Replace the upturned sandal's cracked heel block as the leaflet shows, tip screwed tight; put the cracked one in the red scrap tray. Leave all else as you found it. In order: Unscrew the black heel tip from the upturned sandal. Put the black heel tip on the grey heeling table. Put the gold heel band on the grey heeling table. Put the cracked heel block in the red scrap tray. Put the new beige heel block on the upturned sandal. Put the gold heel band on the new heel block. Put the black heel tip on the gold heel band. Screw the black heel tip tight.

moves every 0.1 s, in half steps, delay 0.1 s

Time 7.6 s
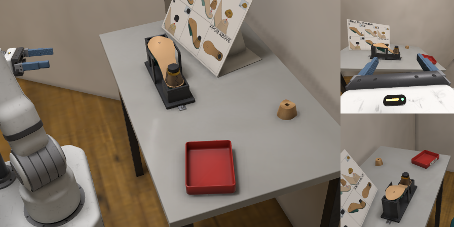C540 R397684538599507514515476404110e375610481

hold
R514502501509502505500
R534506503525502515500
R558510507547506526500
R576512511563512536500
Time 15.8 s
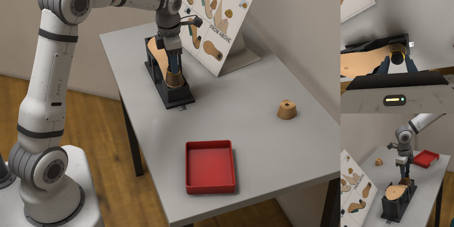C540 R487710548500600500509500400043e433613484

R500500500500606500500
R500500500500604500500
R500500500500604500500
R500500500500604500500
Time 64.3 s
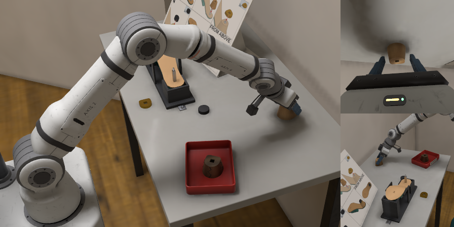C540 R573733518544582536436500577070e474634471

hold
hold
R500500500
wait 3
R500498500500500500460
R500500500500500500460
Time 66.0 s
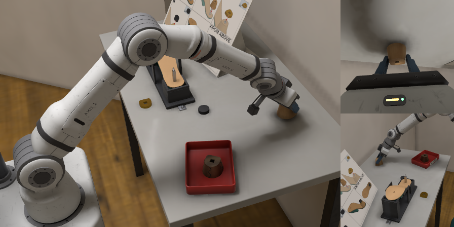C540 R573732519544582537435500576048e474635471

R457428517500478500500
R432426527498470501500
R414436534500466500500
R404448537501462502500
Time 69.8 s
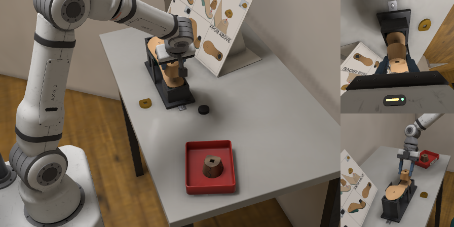C540 R486709551485582555404500473048e435608471

R500510500
R500510500
R500510500
R500510500
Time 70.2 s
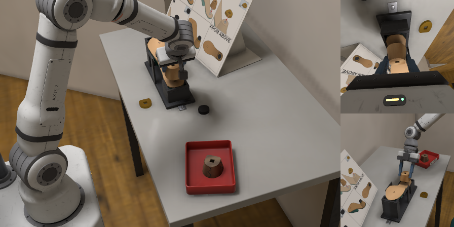C540 R486711551485582555404500473048e436609472

R499510498
R499510498
R500510500
R500512500
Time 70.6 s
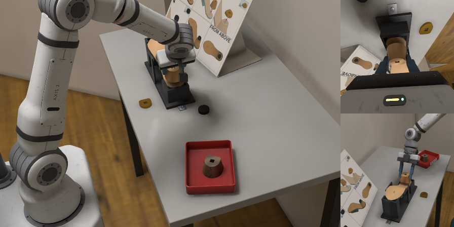C540 R486714551485582555404500473048e436610473

R500510500
R500510500
R500510500
R498510501
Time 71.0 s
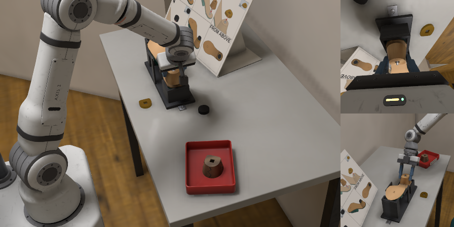C540 R486716551485582555404500473048e438610474

R500508500
R500506500
R500506500
hold
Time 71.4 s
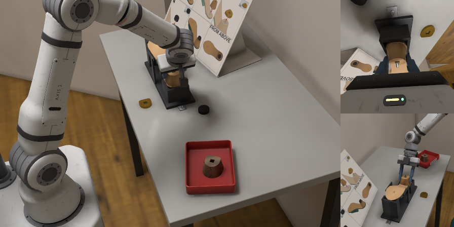C540 R486717551485582555404500473048e438611474

hold
R500500500
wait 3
R500500500500500500510
hold
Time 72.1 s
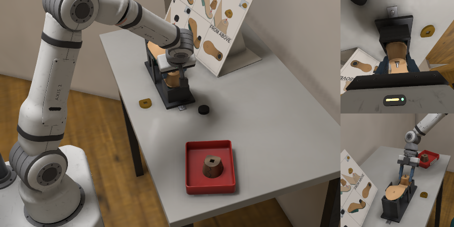C540 R486717551485582555404500473048e438611474

hold
hold
R502492496
R503476485
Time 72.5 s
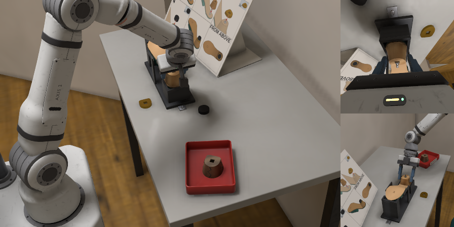C540 R486718551485582555404500473058e438611474

R504460476499496496500
R498452476499488483500
R487460477495476468500
R462480479489464452500
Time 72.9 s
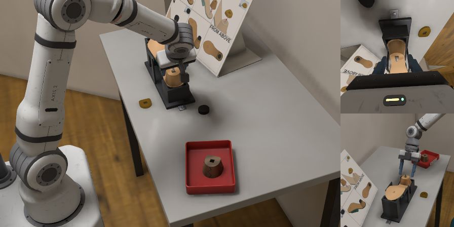C540 R486710547487583554405505470058e434608470

R446500482486454442500
R440516484479446437500
R445524486475444438500
R453526490474446443500
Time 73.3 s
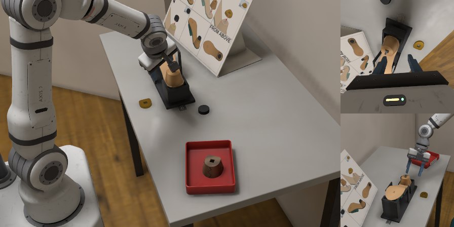C540 R476709543507590544429535439058e420603464

R460526492475452451500
R465524492473458457500
R468524492473462460500
R468528492471462462500
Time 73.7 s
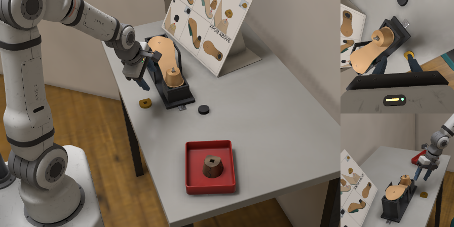C540 R467715541527591532471540413058e413602463

R467534494467460463500
R467542494462456459500
R469548497460456460500
R484544500469466471500
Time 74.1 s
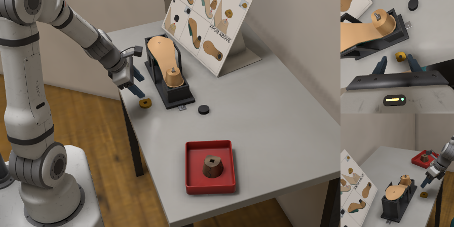C540 R460722540545587521508519402058e411603469

R501536502480480482500
R506520501491490492500
R503508500
R500500500499500498500
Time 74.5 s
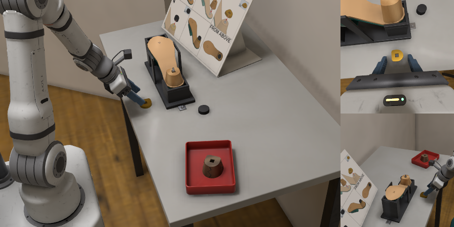C540 R458730540555582516527501404058e411606479

hold
R500500500
hold
R503502500
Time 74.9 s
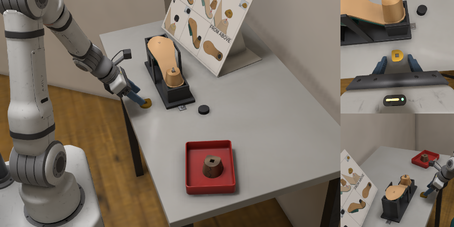C540 R458730540555582516527500404058e411606480

R511516504
R521530506500502500500
R522530505
R517522505
